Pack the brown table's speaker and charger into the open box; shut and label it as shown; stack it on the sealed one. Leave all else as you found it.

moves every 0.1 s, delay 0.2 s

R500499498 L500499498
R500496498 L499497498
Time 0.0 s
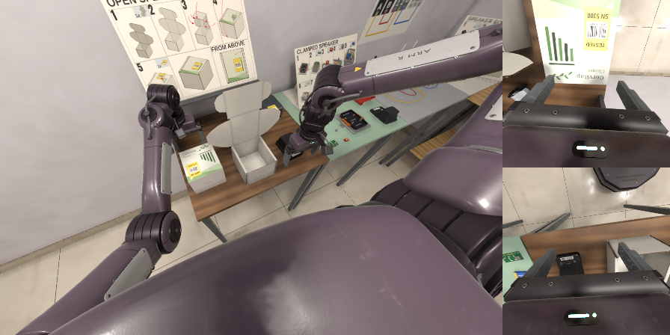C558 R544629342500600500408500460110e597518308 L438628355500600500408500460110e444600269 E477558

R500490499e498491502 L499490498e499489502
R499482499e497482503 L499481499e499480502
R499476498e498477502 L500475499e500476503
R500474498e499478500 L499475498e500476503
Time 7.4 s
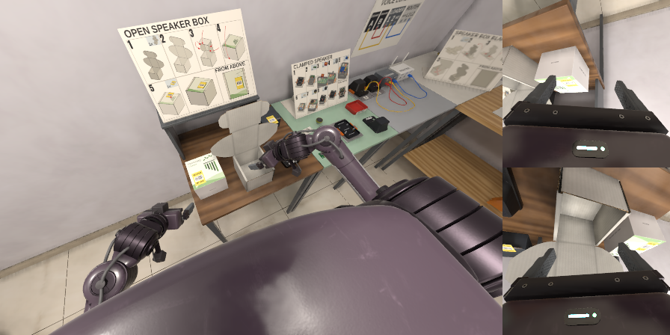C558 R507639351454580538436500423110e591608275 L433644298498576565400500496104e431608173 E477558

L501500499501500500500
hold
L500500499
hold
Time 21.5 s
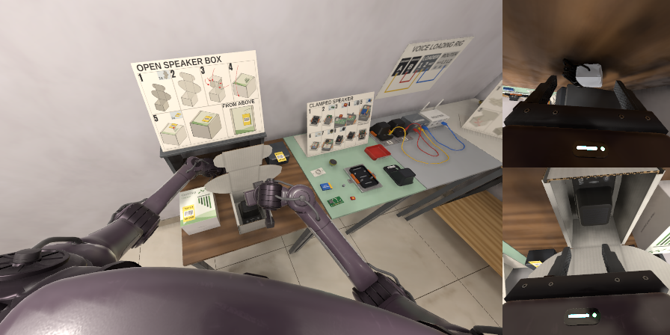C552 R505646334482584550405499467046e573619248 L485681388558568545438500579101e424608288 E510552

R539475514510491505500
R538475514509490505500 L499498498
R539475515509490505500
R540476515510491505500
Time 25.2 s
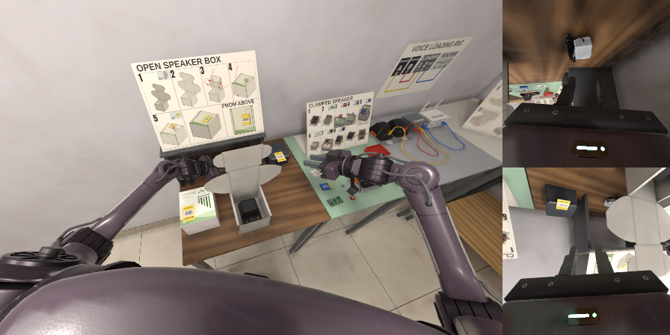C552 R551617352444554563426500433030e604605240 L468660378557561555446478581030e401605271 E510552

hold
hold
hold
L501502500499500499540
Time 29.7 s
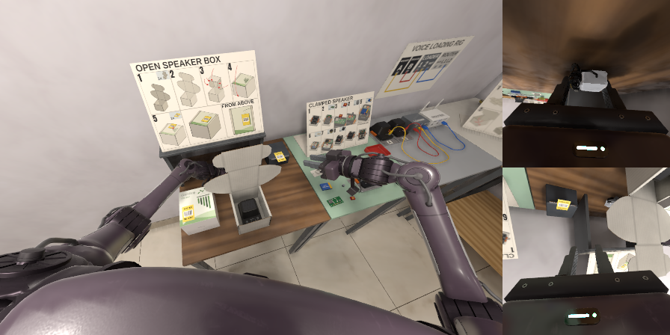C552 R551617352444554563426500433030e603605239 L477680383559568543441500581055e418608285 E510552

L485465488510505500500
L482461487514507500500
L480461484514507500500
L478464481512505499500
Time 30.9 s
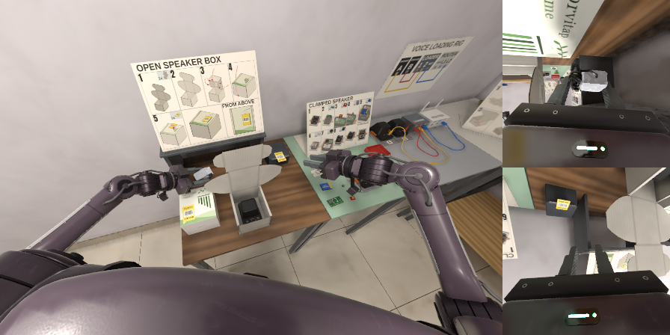C552 R552617352443553563426500433030e604605240 L448645353567552554443489582055e382592247 E510552

L482490459492495495500
L494495459491494496500
L508502460489494498500
L520507460487494500500
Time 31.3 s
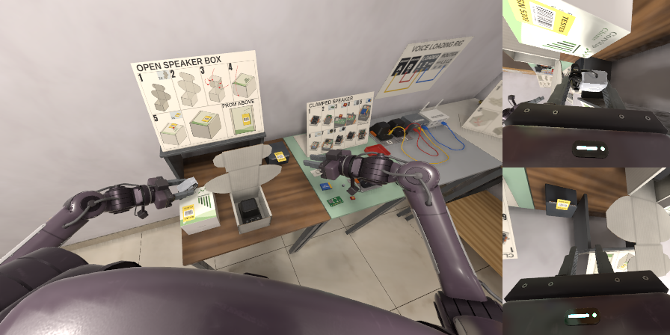C552 R552617352444554563426500433030e604605240 L438640335567552553437503578055e380584228 E510552

L530510463487493501500e517510476
L535511467488492502500e520515480
L538509478490491503500
L540508490494488503500
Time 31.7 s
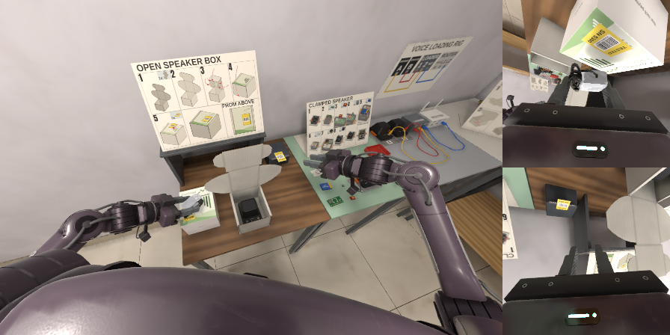C552 R552617353444554563426500433030e604605240 L448643319562561549429516569055e385585215 E510552

L540506504498486504500
L541504513501484505500
L540503517503484505500e533535506
L537502518503484505500e543536504
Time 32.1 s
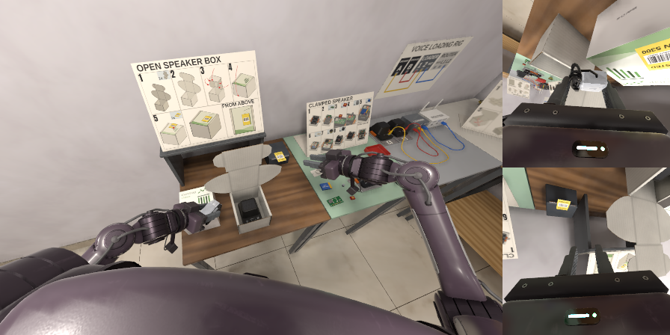C552 R552617353444554563426500433030e604605241 L465647318548568555417516553055e393593212 E510552

L533502516503485505500e556536500
L531502514502487505500e562533502
L529503513502488505500e565528508
L531504515502486505500e572525517
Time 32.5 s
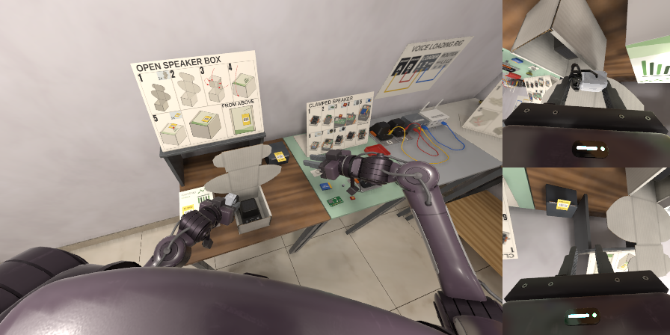C552 R551617353444554563426500433030e604605240 L481648325529569566406509533055e412609213 E510552

L535504517503484506500e574521527
L526502511502488505500e552512524
L510500504
hold
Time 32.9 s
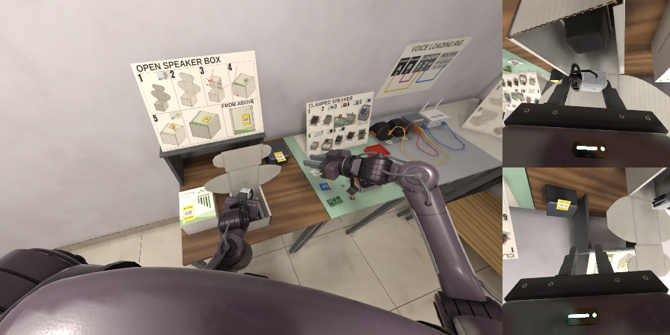C552 R551618353444553563426500433030e603605240 L496649332511568573401502513055e442620220 E510552

hold
hold
hold
hold
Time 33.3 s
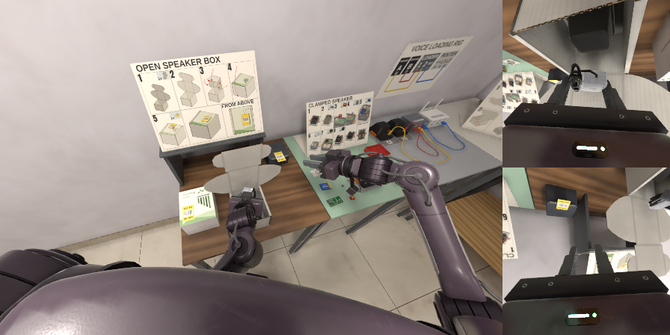C552 R551617352444553563426500433030e603605240 L497649332508568573401500511055e447621222 E510552

L500500500
hold
hold
hold
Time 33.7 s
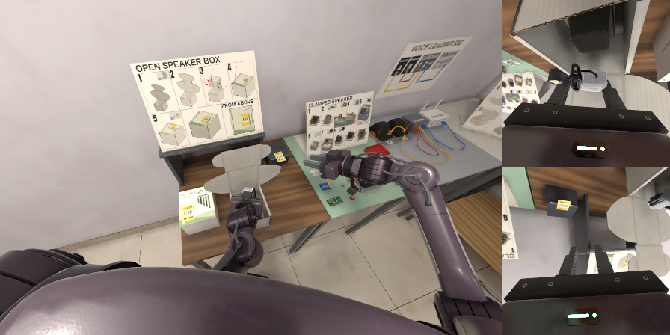C552 R551618352443553563426500433030e603605240 L497650333508568573401500511055e447621222 E510552

hold
L500504504501504500500
L501509507500507500500
L500518507500507500500
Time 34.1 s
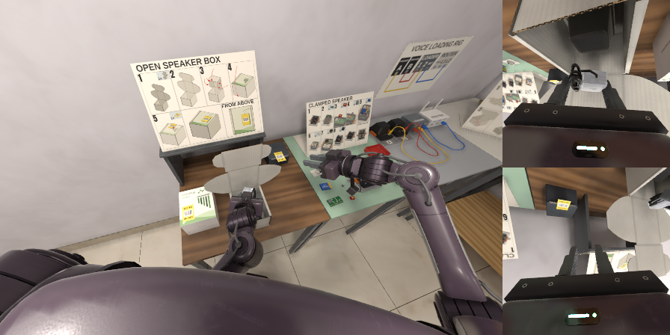C552 R551617353443553563426500433030e603605240 L497650333509568573401500511055e447621222 E510552

L500525505500506500500
L500526502
L499522500
L499517499
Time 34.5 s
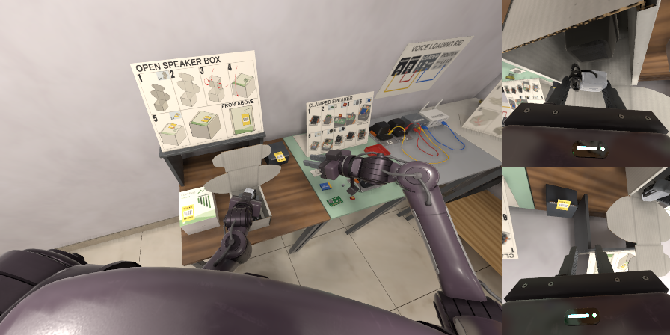C552 R551617352444553563426500433030e603605240 L498659336515568572402500521055e442621223 E510552

L499512499500501500514
hold
L498501499
hold
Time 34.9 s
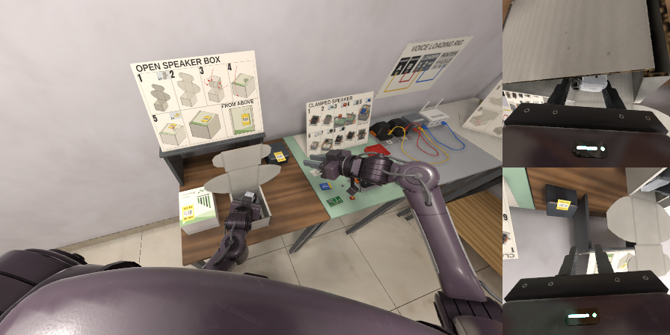C552 R551617352443553563426500433030e603605240 L498666336516568572402500522055e441621223 E510552

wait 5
L499499499
hold
L498499499
L498499499
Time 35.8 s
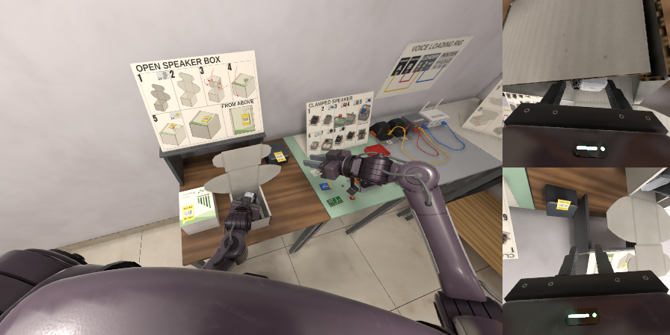C552 R551617352443553563426500433030e603605240 L498666336516568572402500522069e441621223 E510552

hold
hold
R499497494 L499489499
R500494490 L499478498500500500461
R501493488 L497469496501501499500
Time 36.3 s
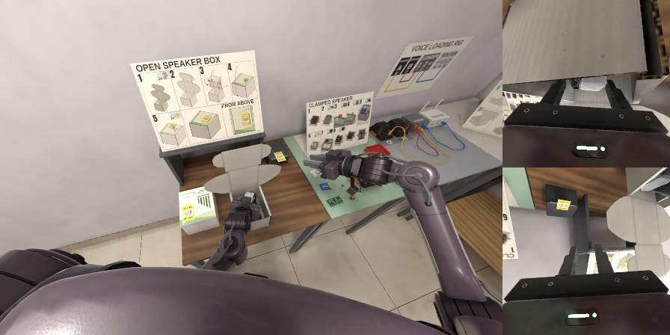C552 R551617352443553563426500433030e603605240 L497666336516568572402500522069e440621223 E510552

R501493488 L492465493501503499500
R501494488 L482473485502509499500
R501494489 L473485477503514498500
R499494488 L468491471503517497500
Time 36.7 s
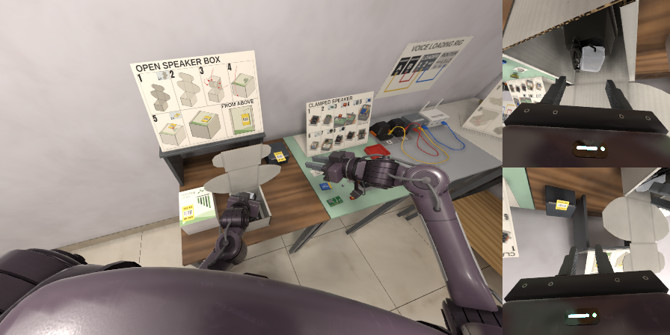C552 R552615348443553563426500433030e605605237 L496653335518567572403500524069e438621222 E510552

R500493488 L467493469503518497500
R501493489 L468494468504519497500
R502494490 L471495469503518497500
R501497494500499500500 L483497480501511498500
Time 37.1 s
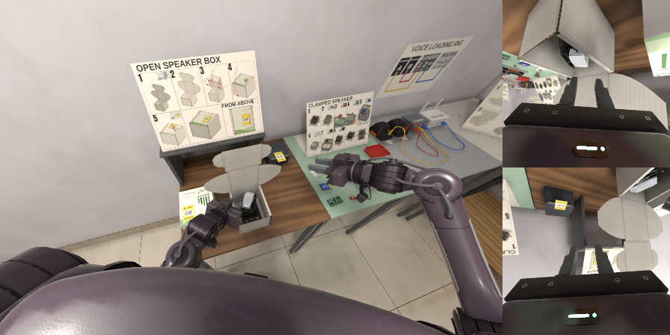C552 R553613343444554563426500433030e607604233 L484648324536564568411501546030e416609209 E510552

hold
L500500500
hold
hold
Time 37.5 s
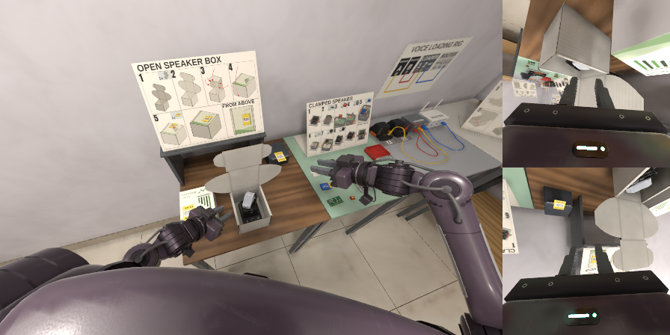C552 R554611341443553563426500433030e608603232 L476647315549561563420502560030e402597206 E510552

hold
R499498497
L499500498
R499499499
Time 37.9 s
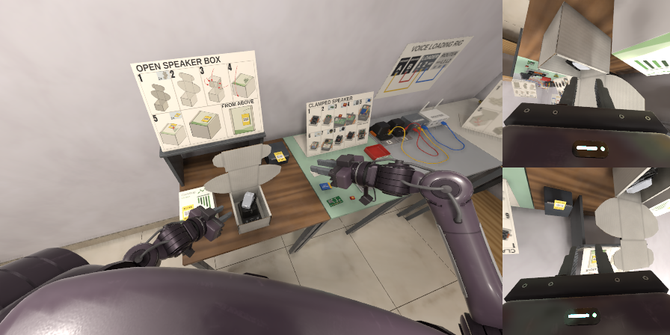C552 R554611341443553562426500433030e608603232 L476647315549561563420502560030e401597206 E510552

hold
hold
hold
B499498504
B497492515
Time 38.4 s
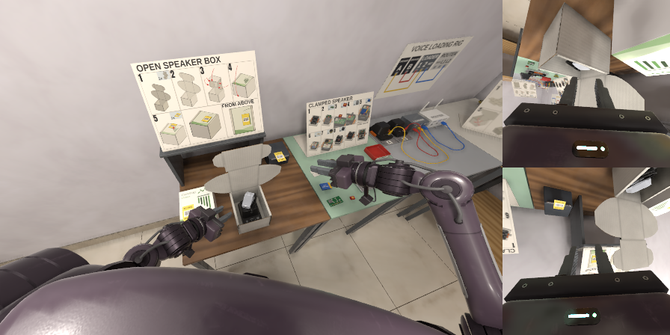C552 R554611341443553562426500433030e608603231 L476647315549561563420502560030e401597206 E510552

B494483530
B491475545
B489469556
B488464564
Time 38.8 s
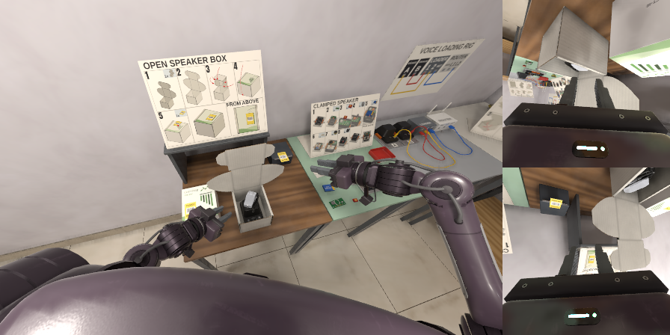C552 R554611340443554562426500433030e609603230 L476647315549561563420503560030e403597205 E510552

B488462569
B488462570
B489464565
B490468557
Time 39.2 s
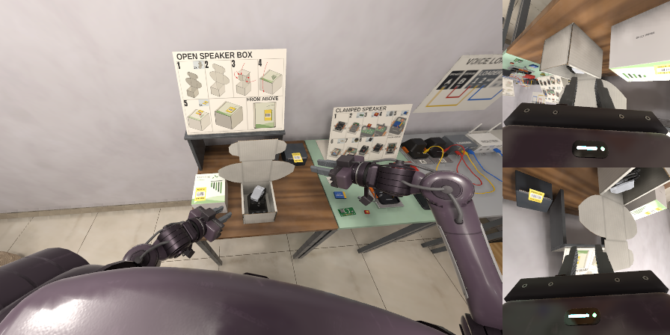C552 R554611341443553563426500433030e608603232 L476647315549561563420502560030e401597206 E510552

B492475546
B494483533
L497500500 B497492517
hold
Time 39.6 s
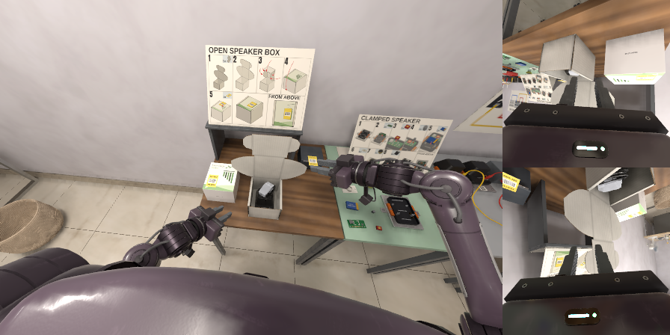C552 R553611341443553562426500433030e607603232 L475647315549561563420502560030e400597207 E510552

hold
hold
hold
hold
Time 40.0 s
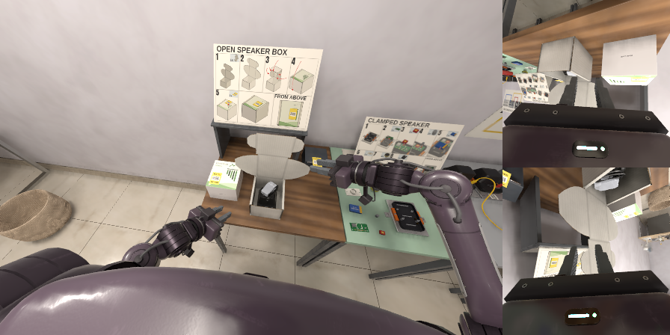C552 R553611341443553562426500432030e608603232 L475647315549561563420502560030e401597206 E510552

hold
hold
hold
L499498501
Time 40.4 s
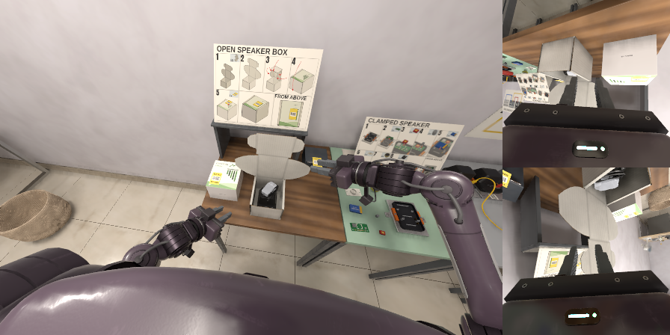C552 R553611341443553563426500433030e607603232 L476647315549561563420502560030e401597206 E510552

R499497502 L502492507501502500500
R498495505 L505484516501505499500
R498495507 L508476527501507499500
R498495508 L510469535501509499500
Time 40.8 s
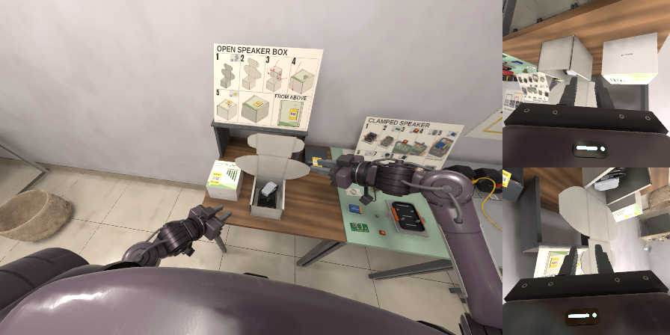C552 R553610341443553562426500433030e608603232 L476645317550560563421502561030e401598208 E510552

R498495508 L510465538502510498500
R498495507 L509465537502510498500
R498495506 L510465536502510499500
R498494506 L511464536502510499500
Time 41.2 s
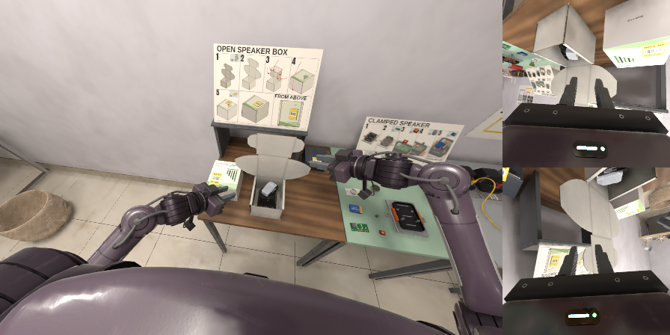C552 R553609345443553562426500433030e608602236 L481633331558558557429502571030e396605230 E510552

R499494506 L511464536502510499500
R499495506 L510464537502511499500
R498495506 L510464537502511498500
R498495506 L510466534502509498500
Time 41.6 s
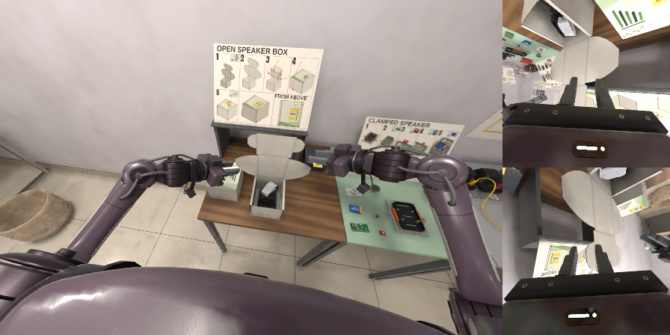C552 R552606348443553562426500433030e607602240 L485618347567555549440501580030e395605258 E510552

R499496503 L506478520501505499500
L502491505
hold
hold
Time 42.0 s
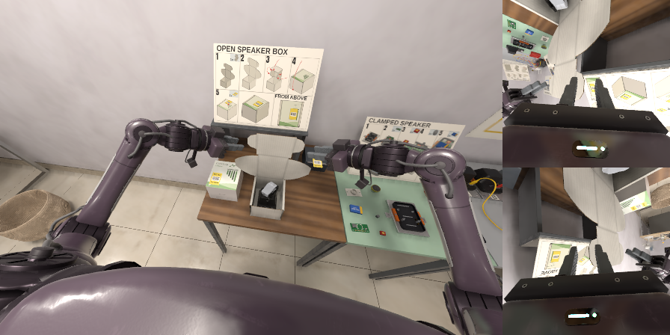C552 R551605351443554562426500433030e607601243 L489605361574553541451500587030e400601277 E510552

hold
hold
R500500501 L501500501
R501501501 L501500501
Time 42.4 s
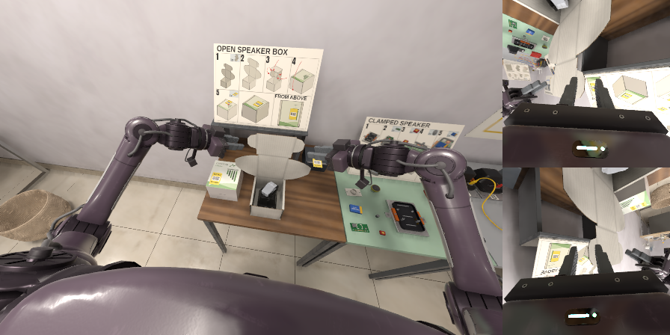C552 R552605351443553562426500433030e607601244 L489605361574553541451500587030e400601278 E510552

hold
hold
R499499499 L501499499
R494499502 L506500500500501500500
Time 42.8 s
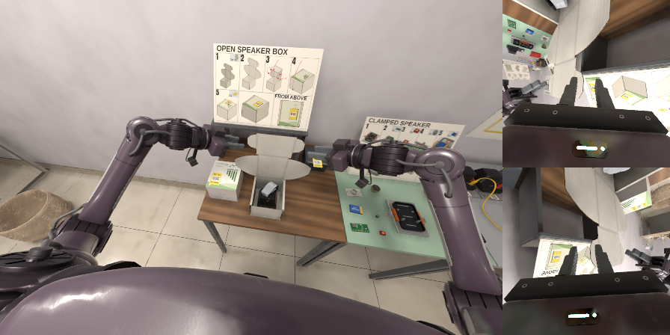C552 R552605351443553562426500433030e607601243 L489605361574553541451500587030e400601278 E510552

R489499506 L513500502
R487499507 L515500503
R486499507 L516499503
R487499506 L515499502
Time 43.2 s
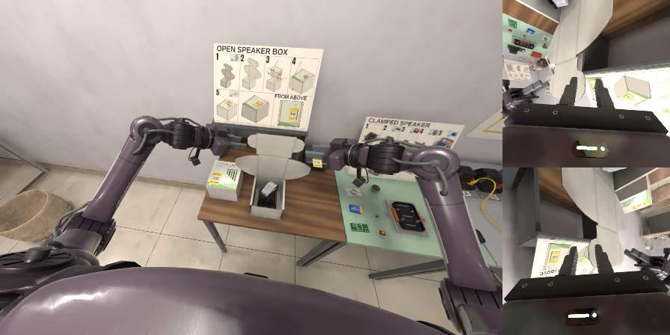C552 R549605353443553562426500433030e606602246 L492605362574553540452500588030e402601280 E510552

R487499505 L514498501
R492499503499500500500 L508499500
L503499499
hold
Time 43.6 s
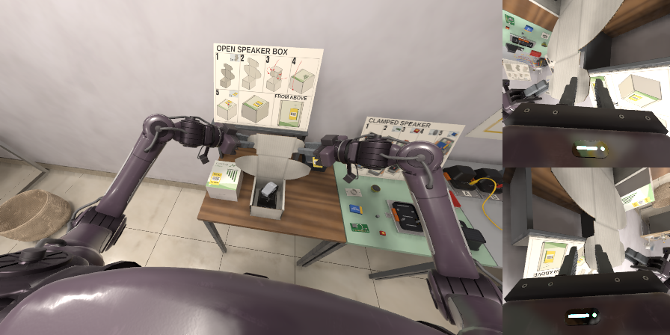C552 R544605356443554562426500433030e603602250 L499605363574553540452500588030e406602283 E510552

R500500498500500500485 L500499499499500500485
hold
hold
hold
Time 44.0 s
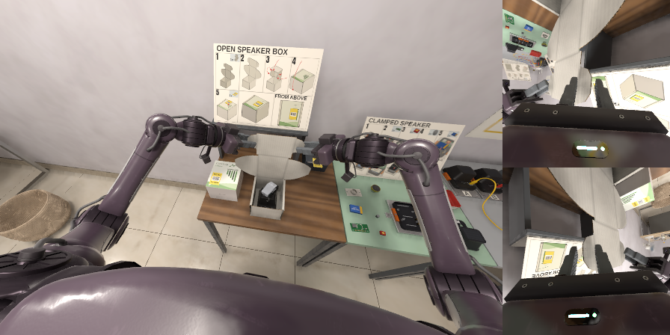C552 R543605356443554562426499433030e603602251 L500605364574553540452501588030e407602284 E510552

hold
hold
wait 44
R500499499501501500500
R500499498501504500500 L500499498501496500500
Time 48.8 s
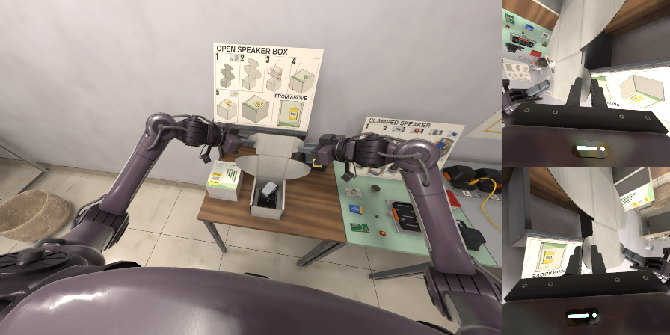C552 R543605356443554562426499433015e603602251 L500605364574553540452501588015e407602284 E510552

R499499497500508500500 L500499497501492500500
R498498497500513500500 L500499496500487500497
R498499496500517500500 L500499496500483500509
R498499496500519500500 L500499496500481500500
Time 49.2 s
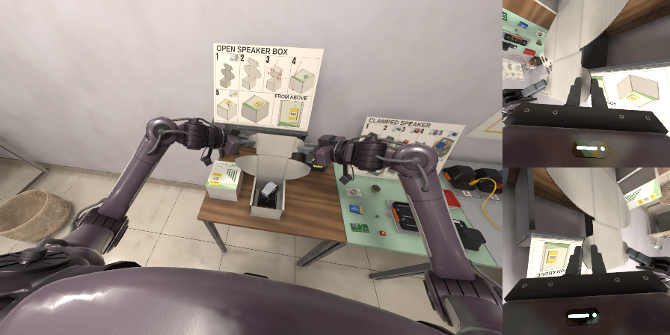C552 R543605356449554567420500439015e602603249 L500605363571553546445501583016e407603282 E510552

R498500496500519500500 L500499496500481500500
R497500496500517500500 L501499496500483500500
R496500495500516500500 L502499495500484500500
R494500494501512500500 L504500492500487500500
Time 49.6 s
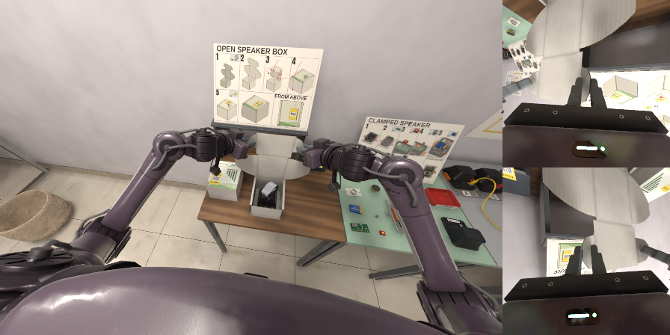C552 R543605355470554579407500464015e599607246 L500605362555554564424501565015e408607278 E510552

R491499492500508500500 L506500490500491500500
R489500492500506500500 L507499490501494500500
R487499495500505500500 L508499491500496500500
R487500496500503500500 L510499492500497500500
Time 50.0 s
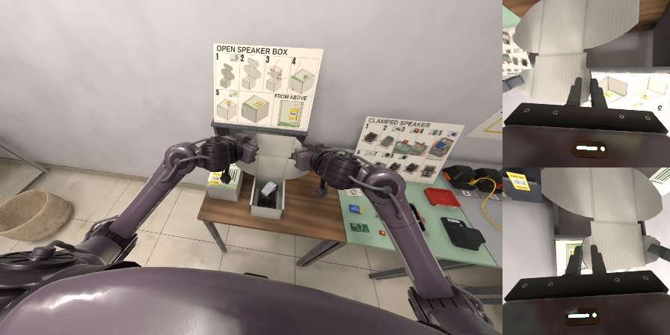C552 R540605353484554583402500480015e596610244 L501605359543554573414500550015e411610276 E510552

R487499498500502500500 L511499494500498500500
R490499500 L511500496500499500500
R492499502501500500519 L509500499500500500519
R500499500 L501500499
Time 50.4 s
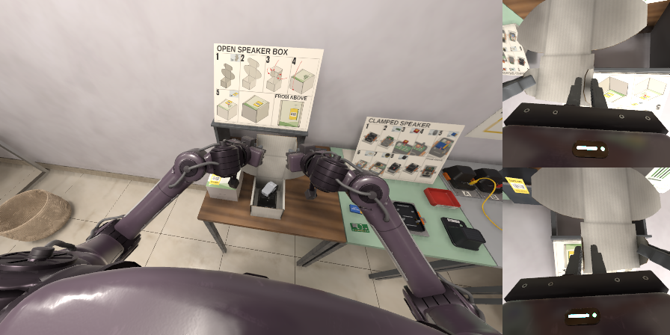C552 R535605352488554583401500485015e595610245 L506605357539554575411500546015e413610277 E510552

R509499496 L492499499
R515499493 L485499499501501500500
R518499491501499500483 L480499498502501499470
R519499486503498501500 L476499493503502498500
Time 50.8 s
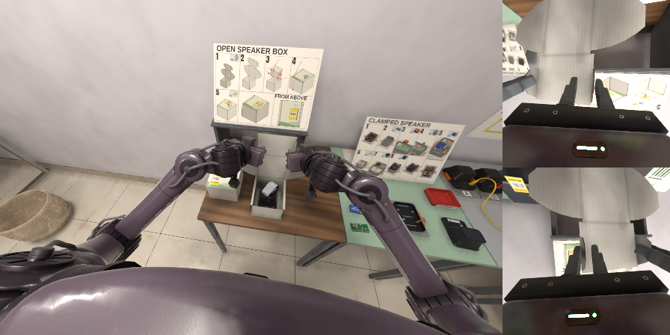C552 R536605351488554584401500485025e596610245 L504605357539554575411500546034e413610277 E510552

R522501481504497501500 L473501489504503498500
R531506488505496500500 L467506498504504498500
R540513500506496501500 L462513513505504497500
R541523512506497501500 L465522525505503497500
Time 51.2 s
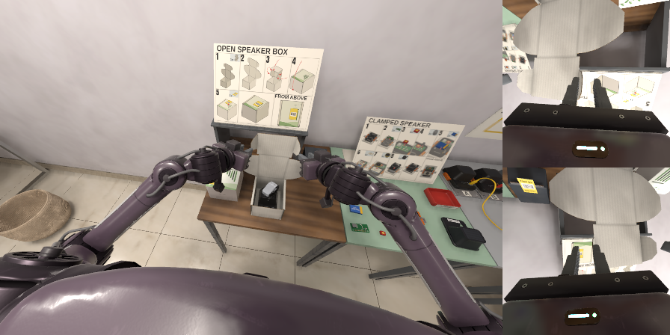C552 R546606346484550585402500482016e603607234 L494605354543549575413500550017e401606269 E510552

R536531519505497501500 L472530530505503497500
R529536522505497501500 L480536530505503497500
R521539520506498501500 L487540526505502497500
R509544514506498502500 L496545516505502497500
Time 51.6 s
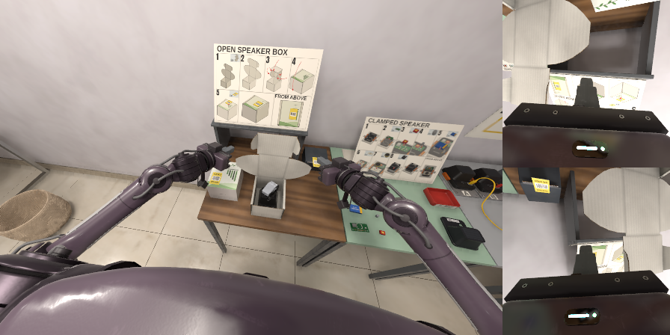C552 R563617352479542588403500476000e611600222 L480617366549542576416500554000e390599261 E510552

R499545507505498501500 L503545507505502497500
R496529502503499501500 L505529501
hold
R499500499
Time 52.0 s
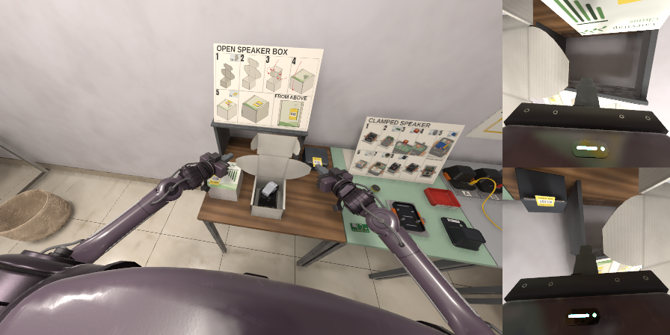C552 R566636357475535590404500473000e605605221 L478636372553535577418500557000e394604258 E510552

L500500498
R499500499 L501500498
R494499499 L506499496
R489499497 L512499492
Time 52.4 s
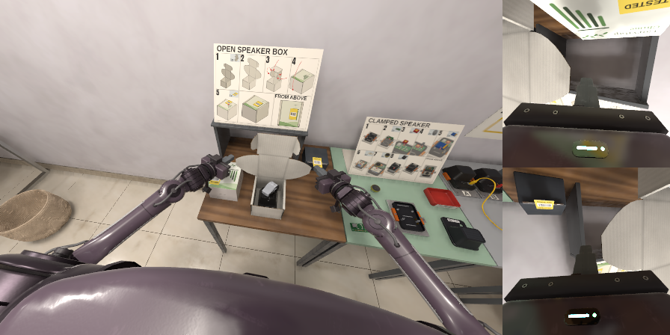C552 R566636358475535590404500473000e604606222 L479636373553534577418500557000e396605258 E510552

R486499487501498500500 L511499482500501500500
R484499476501496500500 L507499472500503500500
R483498470500493500500 L507499466500507500500
R477498469500489500500 L512498464500511500500
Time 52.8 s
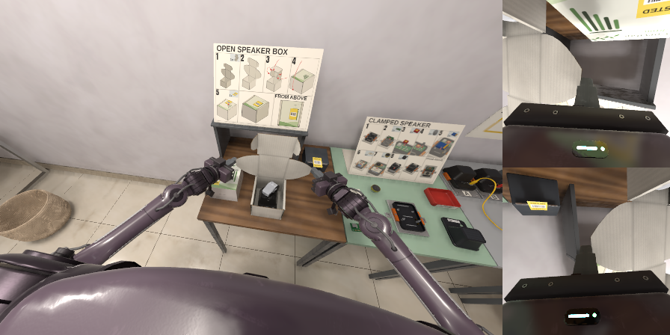C552 R561636354474534590404500472000e603607220 L482636367554535577418500557000e396606256 E510552

R474497475500486500500 L516498467500513500500
R471495481500484500500 L520495472500515500500
R469490489500484500500 L525490480500516500500
R468487495500486500500 L529486486500515500500
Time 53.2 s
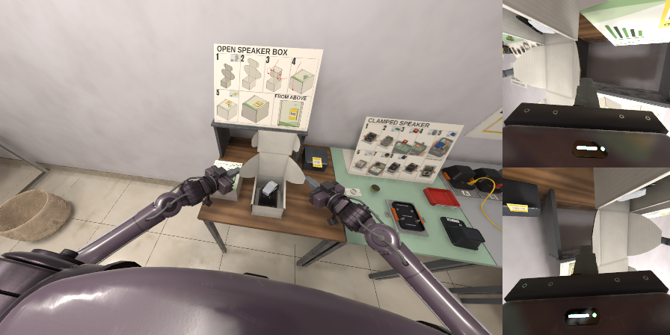C552 R552635343459534584410500456000e607602214 L488635353566534567429500570000e391602252 E510552

R467486500500489500500 L531487490500511500500
R469489501500492500500 L530490491500507500500
R476497494 L521497487500504499500
R485506486500498500500 L510505481500502499500
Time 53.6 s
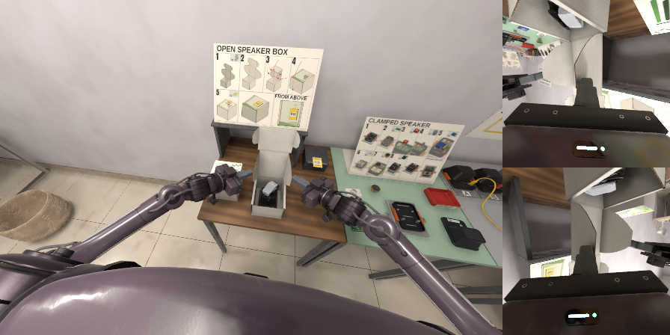C552 R538630342444534575420500440000e609602219 L501630348577535553443500582000e391602257 E510552

R491514479 L501513477500501500500
R495518477 L497518477
R497522478 L496522479
R497524481 L497525481
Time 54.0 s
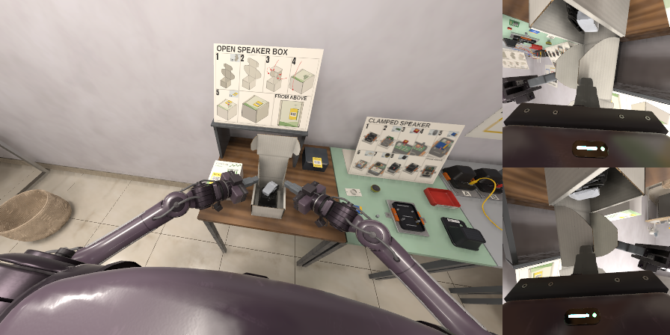C552 R532634336441535573422500438000e607603218 L505634340579534551446500584000e393603256 E510552

R498527485 L497527484
R500526487 L496527488
R507522488499499499500 L490523491499501501500
R515515489498498498500 L482515495498502503500
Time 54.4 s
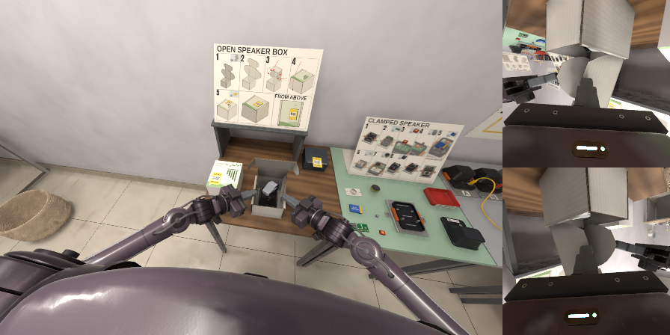C552 R531645328441535573422500438000e606603212 L503645333579534551446500584000e392604250 E510552

R530501490495496496500 L468501500497504506500
R539490489493494495500 L459489502496506507500
R527489493496496496500 L472489501497504505500
R509495497
